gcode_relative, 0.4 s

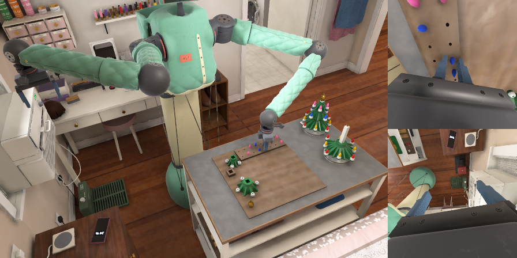R 290 -751 1393, 0 0 -100, 0 -100 0, 110. L 570 204 839, 0 0 -100, 89 -46 0, 24. Base. Camera 1425 -605 1977, -70 31 -65, 47 88 -9

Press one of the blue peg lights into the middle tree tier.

T2 G91 G1 X-0.5 Y-0.5 Z-1.1 A0.0 B0.0 C0.0 S0.2
